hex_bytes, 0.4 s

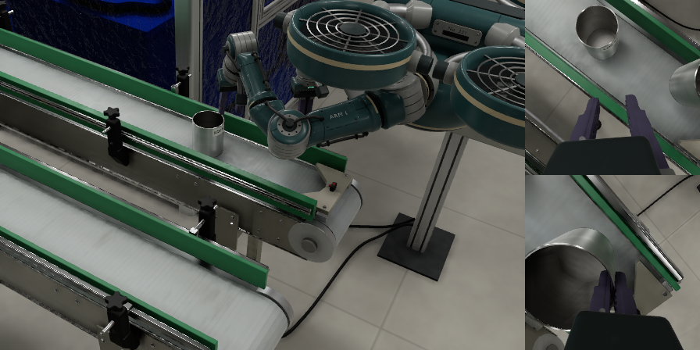R 172 849 1231, 1 100 0, 97 -1 23, 4. L -20 768 1164, -9 93 36, 97 0 25, 29. Camera 1006, 5 64 77, 100 -8 0

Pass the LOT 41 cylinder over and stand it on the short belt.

93C70674D7F580D4B8FED800800800800800800A3F
